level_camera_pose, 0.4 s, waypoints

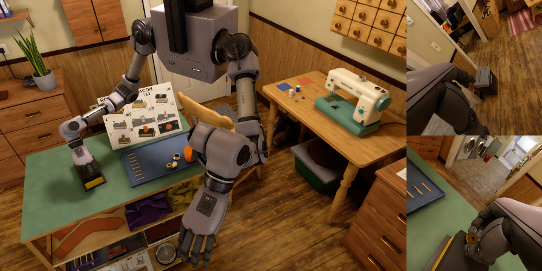R -583 952 893, 0 100 1, 58 1 -82, 19, tips 15 30 124, 22 65 125, 5 63 125, -12 43 56, -28 40 51. L -38 580 328, 0 100 0, 57 0 82, 96, tips 15 12 123, 26 -105 124, 5 -106 125, -16 -106 122, -40 -102 103. Base. Camera 1050, -3 65 76, 100 5 0
R354738473500600501558501418019t500500500i500500500m500500500r500500500l500500500 L490645332500600500557500582096t500500500i500500500m500500500r500500500l500500500 B500500500

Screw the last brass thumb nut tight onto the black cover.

R354738473500600500476500403004t503527489i499486495m500487494r500501500 L491645332500600500557500582096
